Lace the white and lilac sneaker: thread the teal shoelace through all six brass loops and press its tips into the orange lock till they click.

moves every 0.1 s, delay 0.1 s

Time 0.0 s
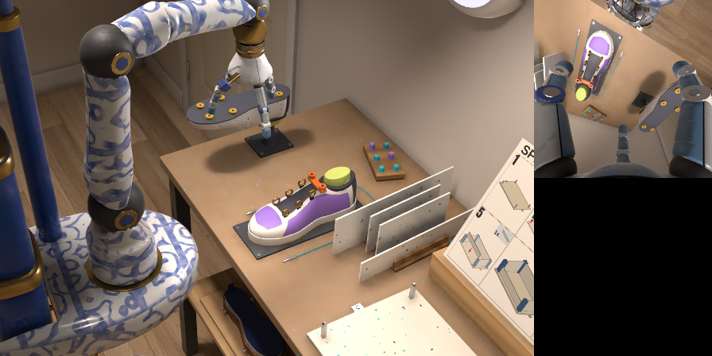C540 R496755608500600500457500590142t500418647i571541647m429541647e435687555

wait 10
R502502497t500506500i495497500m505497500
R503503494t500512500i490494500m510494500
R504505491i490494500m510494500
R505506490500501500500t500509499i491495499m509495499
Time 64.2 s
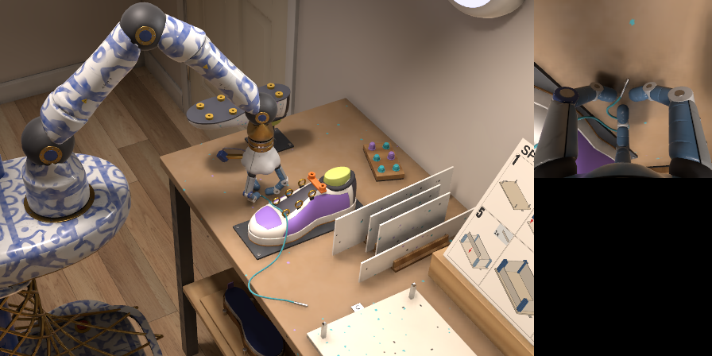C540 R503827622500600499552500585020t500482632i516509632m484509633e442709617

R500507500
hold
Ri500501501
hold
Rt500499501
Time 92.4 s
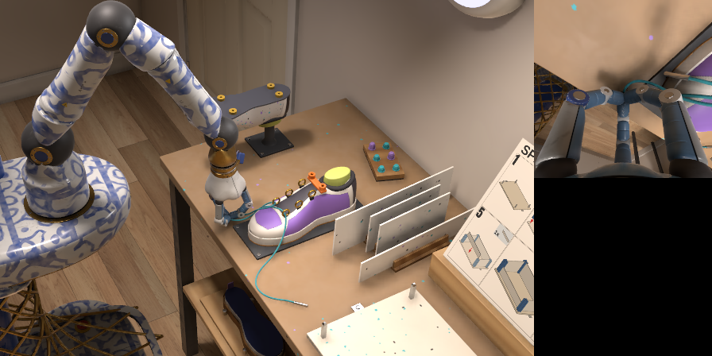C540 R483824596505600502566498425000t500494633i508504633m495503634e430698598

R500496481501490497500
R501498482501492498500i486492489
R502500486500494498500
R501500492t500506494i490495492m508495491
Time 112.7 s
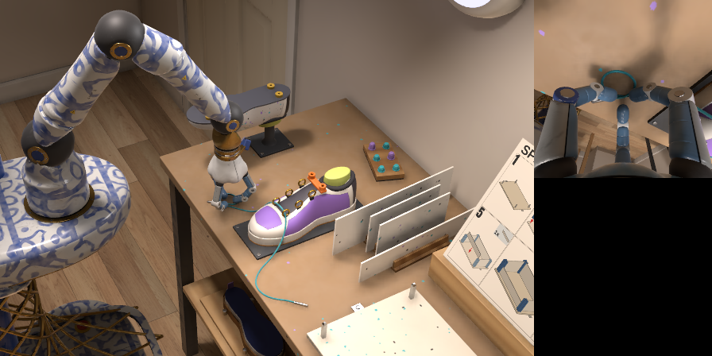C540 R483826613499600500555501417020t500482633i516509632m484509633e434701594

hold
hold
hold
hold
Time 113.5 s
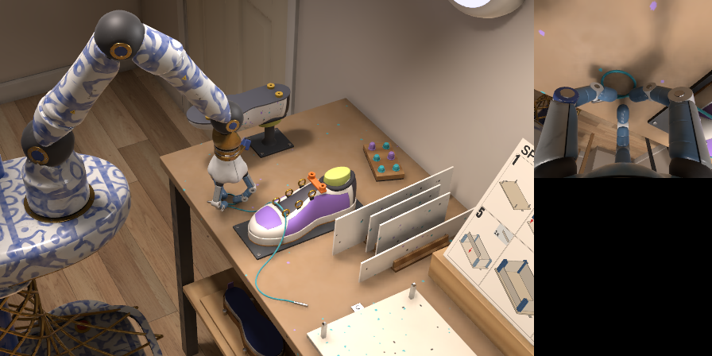C540 R483826613499600500555501417020t500482633i516509632m484509633e434701594

R504489492500503500500
R508477483500506500500
R511466474500509500500
R513463469499511500500
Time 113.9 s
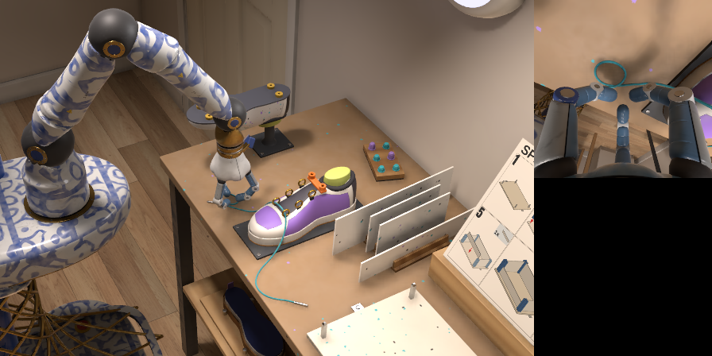C540 R485820609500600500551501414020t500482633i516509632m484509633e431700593

R516465463499513500500
R519471458500515500500
R522481451500518500500e503505483
R524489447500519500500e511510479
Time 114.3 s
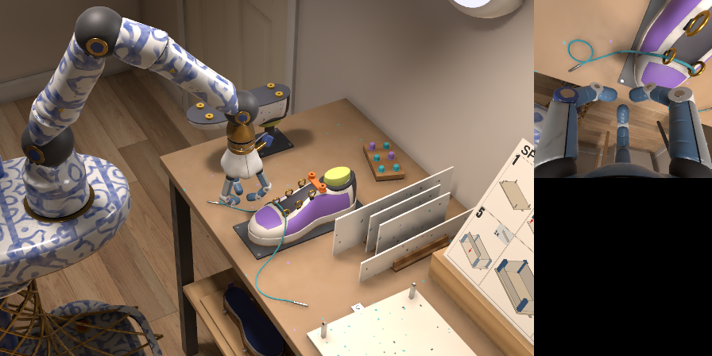C540 R493806593500600500532500405020t500482633i516509632m484509633e426697590

R525496443500520500500
R525499442499521500500
R525502442499521500500
R525505444499520500500
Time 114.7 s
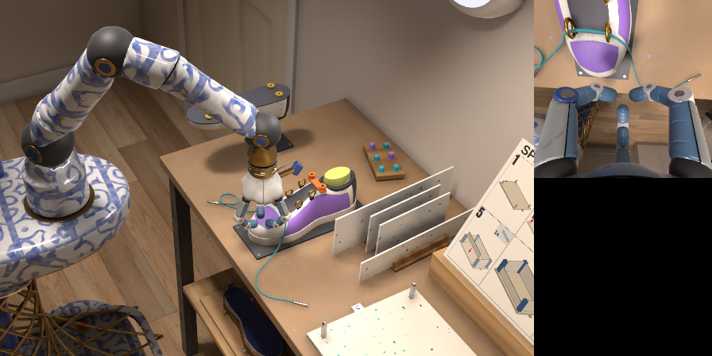C540 R504804570499600501503501400020t500482633i516509632m484509633e432702581

R524511447499519499500
R522516451499518499500
R520521456499516499500e521532478
R518523461499514499500
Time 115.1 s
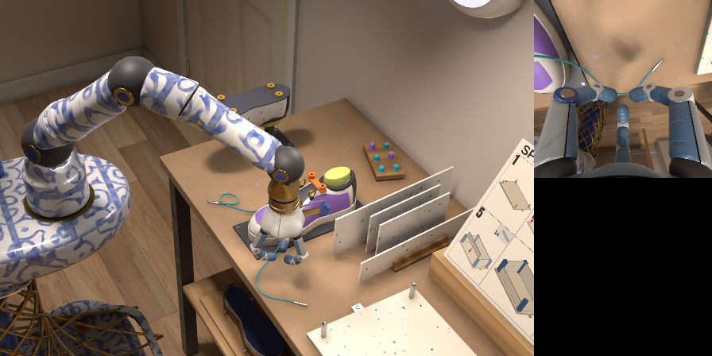C540 R514809548499600501476500403020t500482633i516509632m484509633e442713573

R515522467499512499500
R512518475499509499500
R507511486499505499500
hold
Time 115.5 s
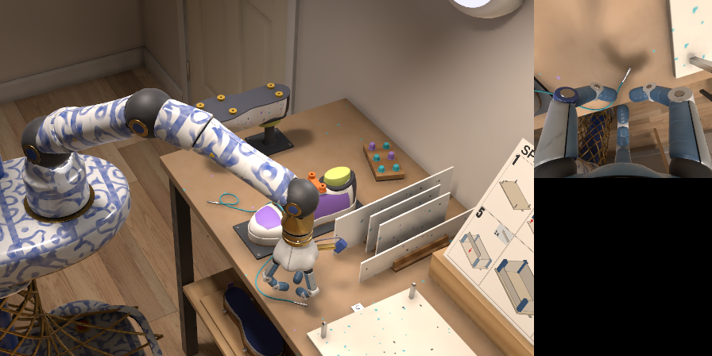C540 R520817536499600501461500408020t500482633i516509632m484509633e449726566

R500500500
hold
hold
hold
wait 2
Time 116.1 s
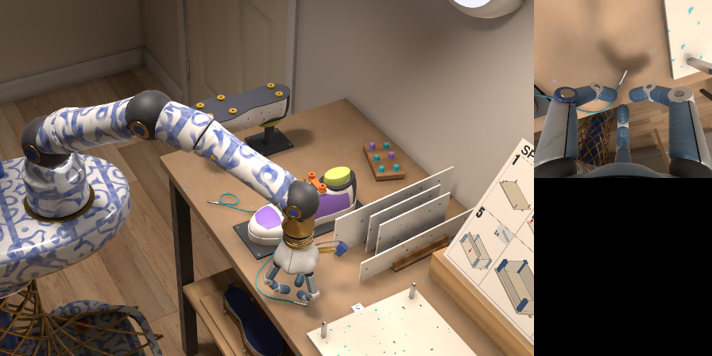C540 R521818535500600500461500408020t500482633i516509632m484509633e450727565

hold
R500508501500502500500
R501516501500505500500
R501520502500505500500
R501519502500505500500
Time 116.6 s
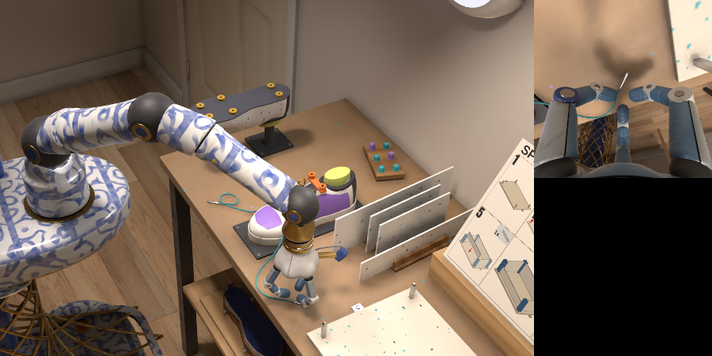C540 R521822536500600500457500410020t500482633i516509632m484509633e451729565

R500516501
R500513500500502500500
R500509500
R500506500
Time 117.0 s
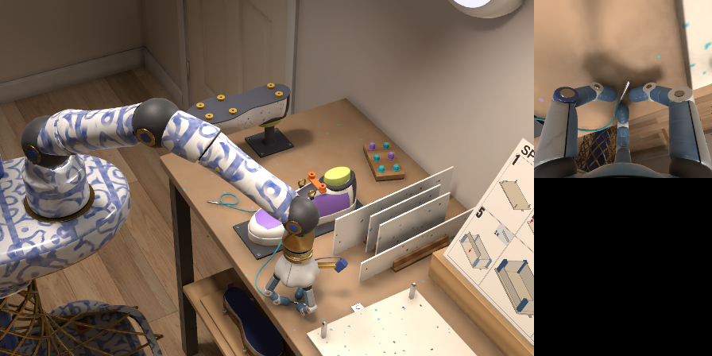C540 R521829536500600500453500412020t500482633i516509632m484509633e453732565

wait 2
Rt500499501
Ri500500501
R500502500m500500501
Rt500504501i496498501m504498501
hold
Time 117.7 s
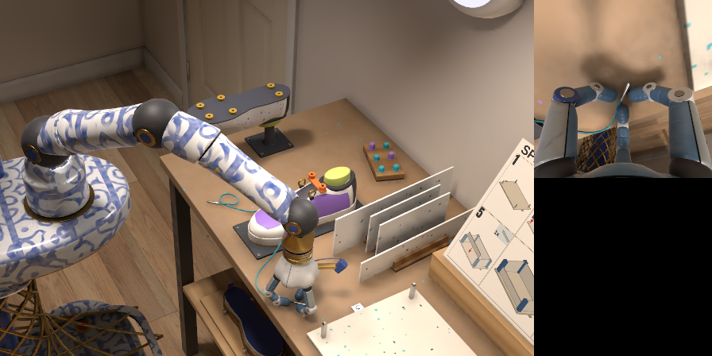C540 R521829536500600500453500412020t500482632i515509632m484509632e453732565

Rt500504500i496497500m504498500
Rt500504500i496497500m504498500
Rt500504500i496497500m504498500
Ri496498500m504498500
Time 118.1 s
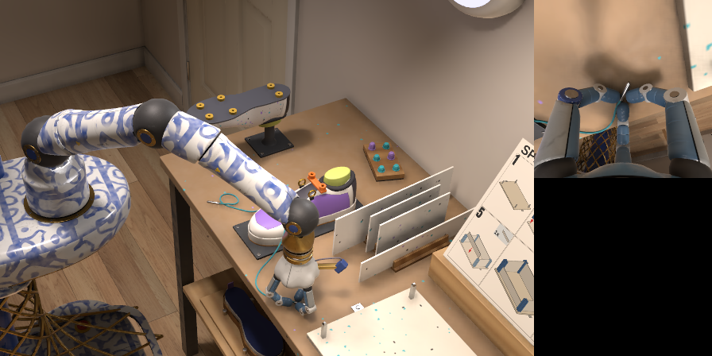C540 R521829536500600500453500412010t500487632i511506632m489507632e453732565

Rt500499500i500500501m504498500
Ri501500500m504497500
Rm504497500
Rm504497500
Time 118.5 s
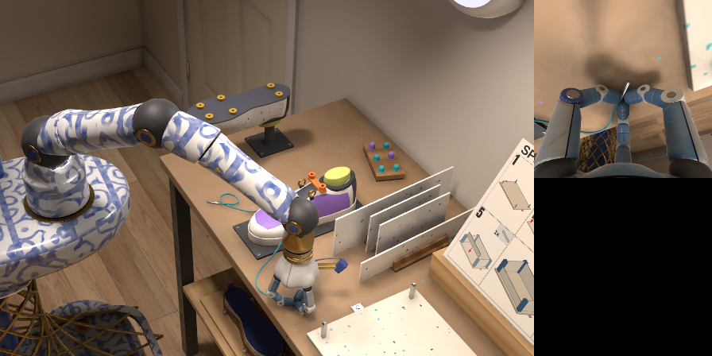C540 R521829536500600500453500412005t500488632i509505632m492505632e453732565

Rm504498501
Rm504497500
Rt500502500i497499499m502499499
Rt500504498i495498497m503498496
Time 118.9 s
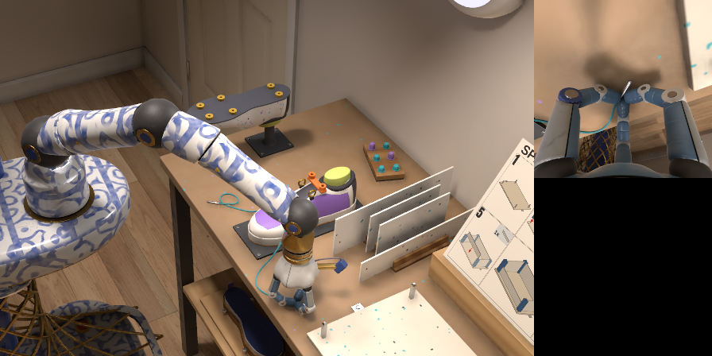C540 R521829536500600500453500412004t500487632i510505632m495503633e453732565

R500494500m503498497
R500480500
R500468500
R500463500
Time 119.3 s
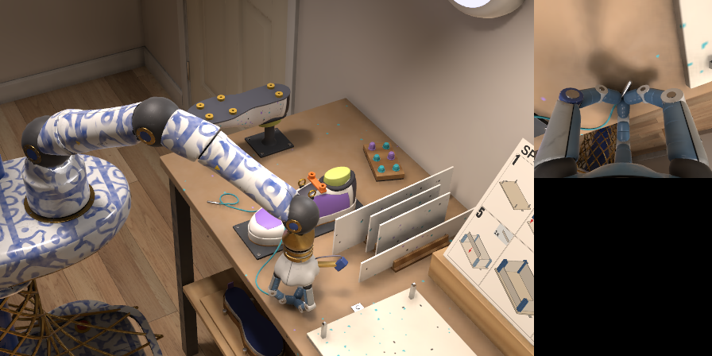C540 R521826536500600500453500412002t500488632i509505632m495503632e452730566

R500471500
R500486500
hold
hold
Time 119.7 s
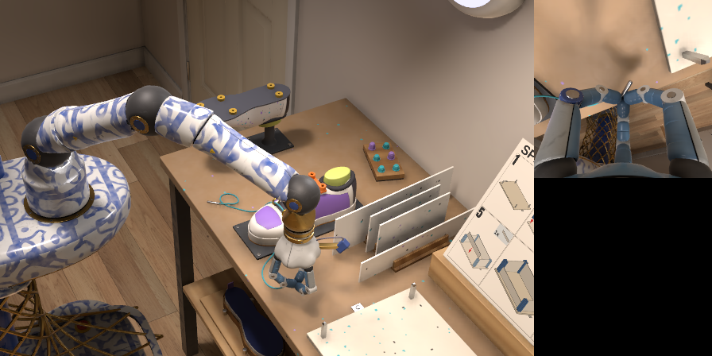C540 R521814536500600500453500412002t500489632i509505632m496503632e450726567

hold
hold
R503492505500490500500
R507484510500479500500
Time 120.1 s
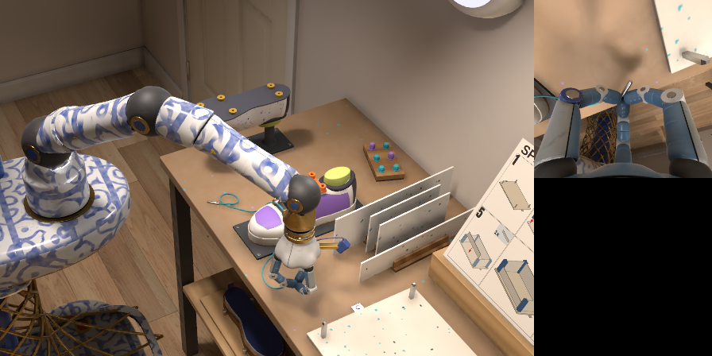C540 R521814536500600500453500412002t500489632i509505632m496503632e450726567

R510476514500469500500e498497500
R511473517500464500500
R511472520500460499500
R509474525499458498500
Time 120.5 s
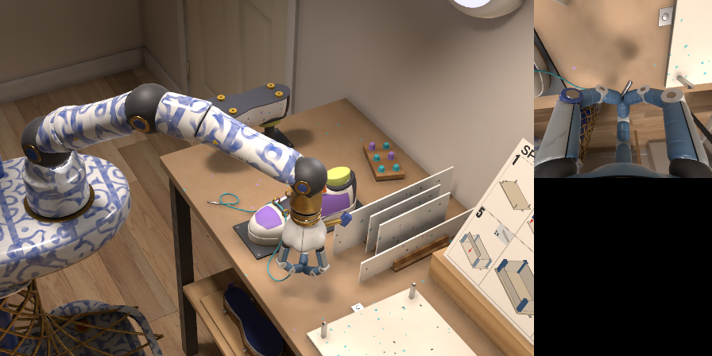C540 R525806541500600500491500400002t500489632i509505632m496503632e449725568

R505479531497459496500
R501485538496461494500
R495491545494462491500
R492495549492463489500e469464515
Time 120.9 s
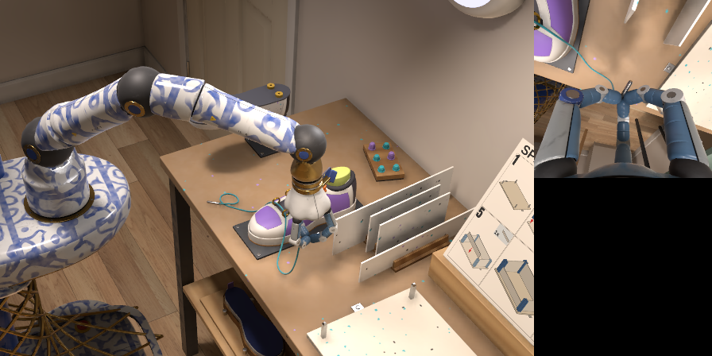C540 R527797554507600498549495413002t500489632i509505632m496503632e445717572

R490498552491464489500i495497497m504497497e469468517
R490499551489465489500t500504498m505497496e472473519
R490501547487466488500i494496496m506496496
R491504540486468488500t500505497i493496495m506496495
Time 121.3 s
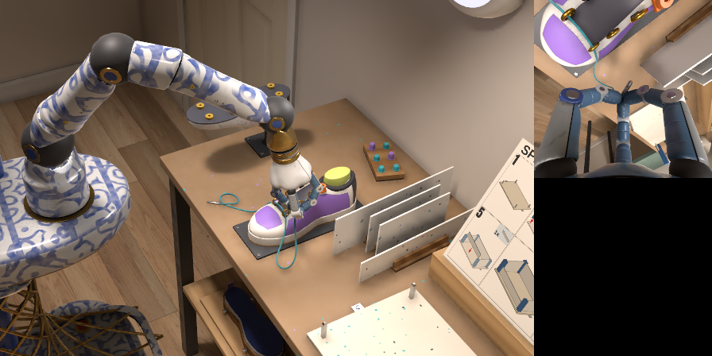C540 R523796575526596493583474451002t500489632i509505632m496503632e432703579

R494508529485472487500i492495495m507495495
R497511521484476487500t500506497i492495494m508495494
R498512513486482489500t500507496i491494493m509495493
R500513508489487491500i490494492m509494492
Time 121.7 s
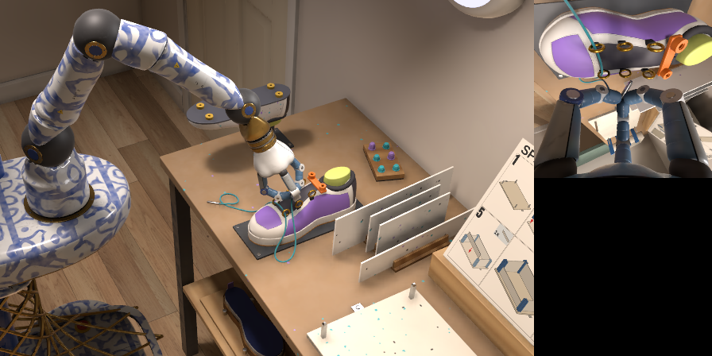C540 R521798588548587488587452496001t500489632i508505632m496503632e425696589

R501512504494492494500t500508495i489493492m510494491
R501510503497496497500i489493491
Rt500509495m511493491
hold
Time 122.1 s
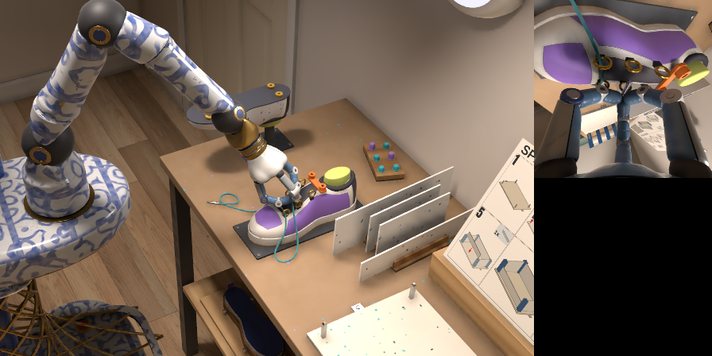C540 R521803590557581486582444514001t500489632i508505632m496503632e426696598

R500500499
hold
hold
hold
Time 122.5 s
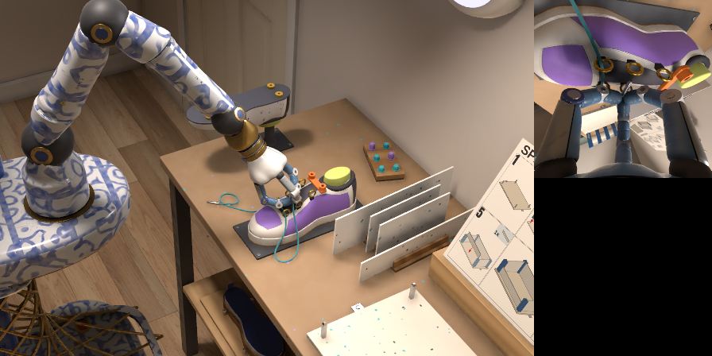C540 R521804590557581486582444514001t500489632i508505633m496503632e427696599

hold
hold
hold
hold
R501501503498498500500
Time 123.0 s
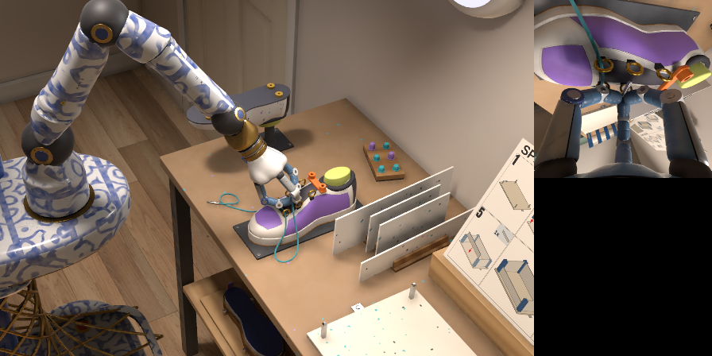C540 R521804590557581486582444514001t500489632i508505633m496503632e427696599

R501502505497495501500
R501502507496494501500
R501502505496495501500
R501502505498495502500
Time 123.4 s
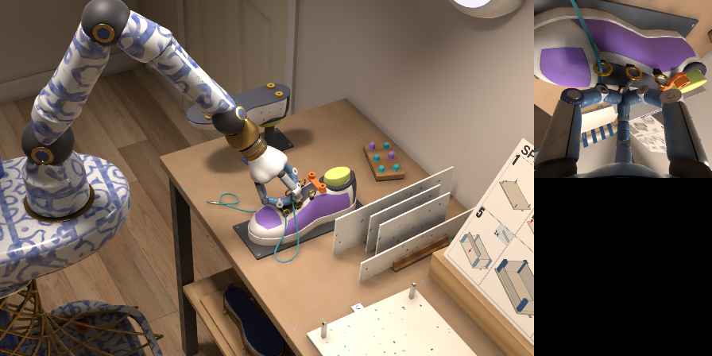C540 R522804592558581486581445520001t500489632i508505633m496503632e427697600

R501502503501496503500
R501502503504496503500
R500502504506495503500
R500502503507495502500
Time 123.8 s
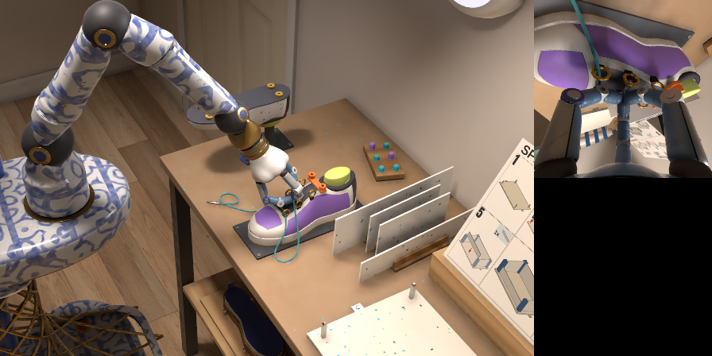C540 R522806594556583490582448525001t500489632i508505633m496503632e428697596

R500500502506495501500
R501500502504496501500
hold
hold
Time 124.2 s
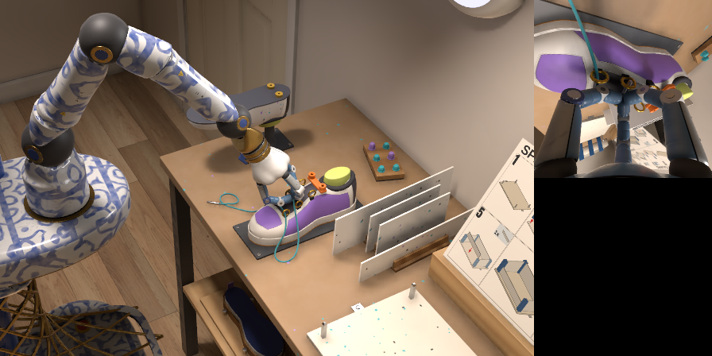C540 R522806595554584500581448526001t500489632i508505633m496503632e428699586

hold
R500501501504497503500
R501502503508493506500
R502502503511490507500
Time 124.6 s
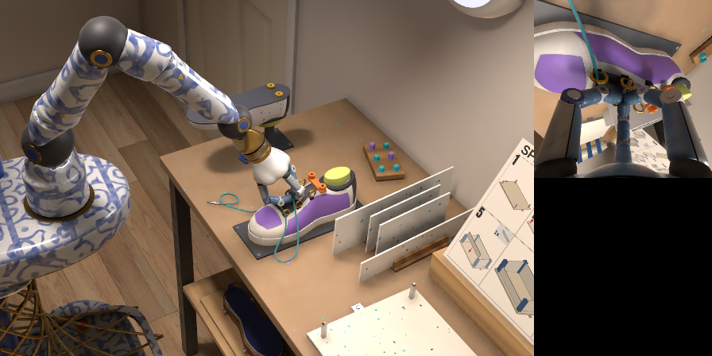C540 R522806596552585503582449527001t500489632i508505633m496503632e428700582

R502501505513488508500
R502500504513489507500
R502500502512491505500
R501499502507494503500
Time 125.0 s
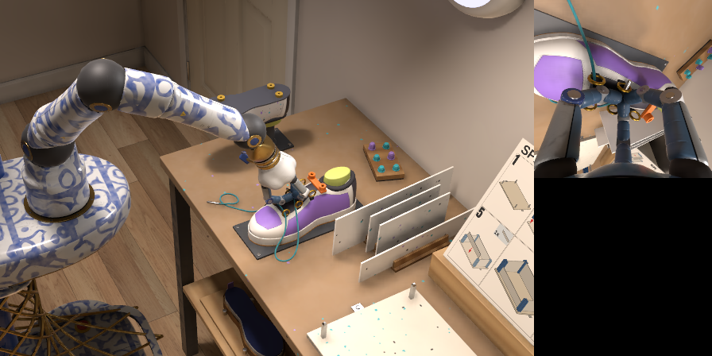C540 R522806598541588523583453531000t500489632i508505633m496503632e430710560

Rt500509494i488492490m511493490
hold
hold
hold
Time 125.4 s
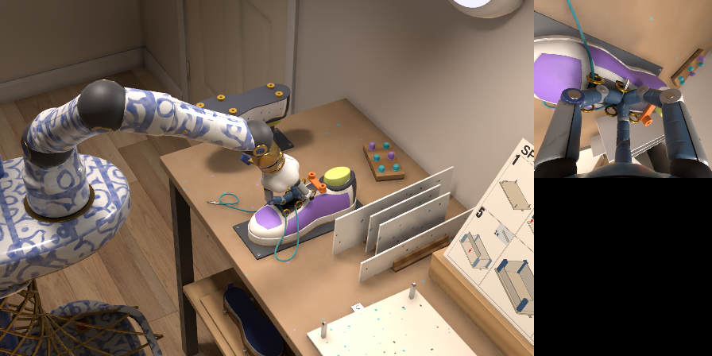C540 R522806599537588531582454533000t500489633i508505633m496503632e430715555

hold
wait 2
Rt500509494i489493491m510494491
Rt500504496i494497495m503498495
Rt500499499i501500499m495502499
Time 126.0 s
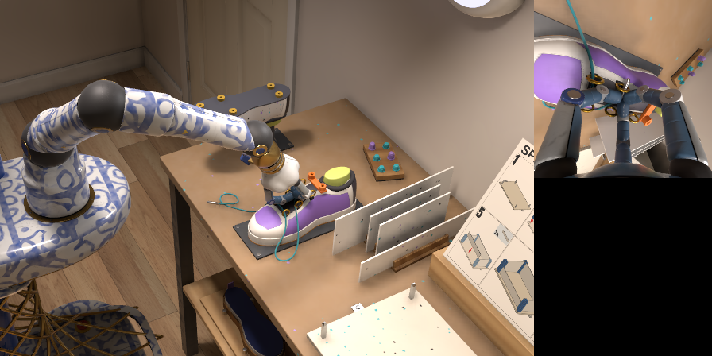C540 R522806599537588531582454533000t500489633i508505633m496502632e430715555

Rt500497500i504502500m492504501
Rt500497500m491504501
hold
Rm497502500
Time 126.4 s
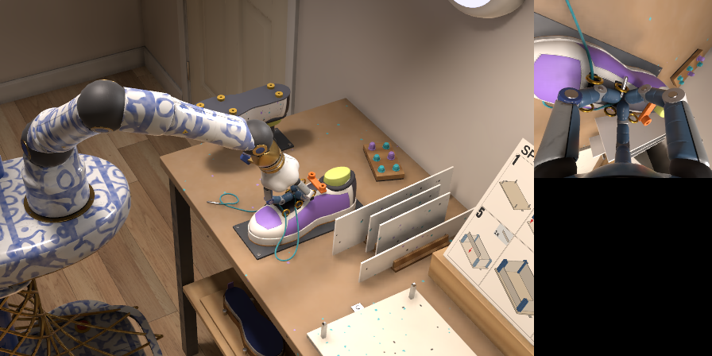C540 R522806599537588531582454533010t500486633i511506633m489506633e430715555

Rm500501500
R499499500m501500500
R499495499500501501500
R498491499501504503500
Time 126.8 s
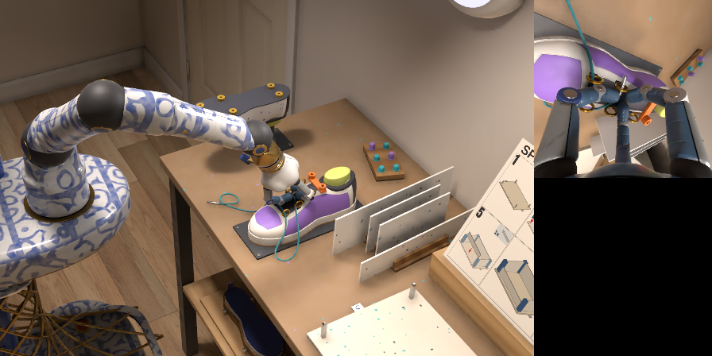C540 R522806599537588531582454533012t500486633i512507633m488507633e430715555

R497489500501510505500
R497489501501517509500
R497490502501524512500
R497491502500529514500
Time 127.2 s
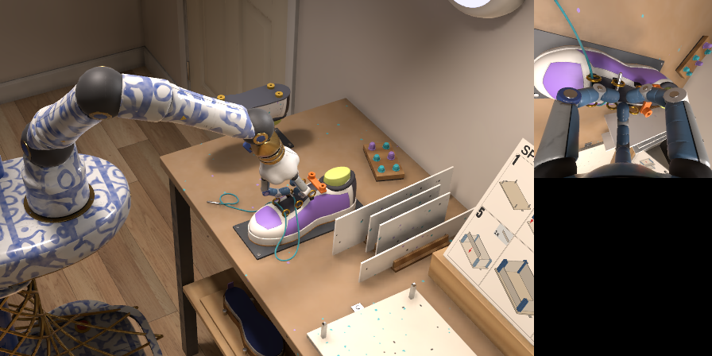C540 R521802599533591526591462516012t500486633i512507633m488507633e429711559

R496491503499533515500e508488532
R496491504498534514500
R497492503497534512500
R497493503497531510500
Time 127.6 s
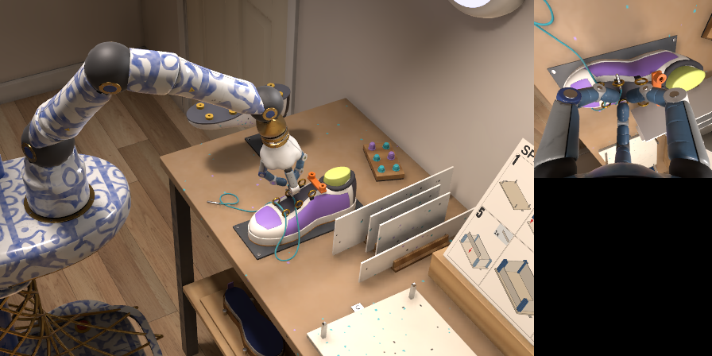C540 R519798599522597511594481472012t500486633i512507633m488507633e432706572

R498494503497527508500
R498496502497519505500
R499498501498509503500
R499499500499503501500
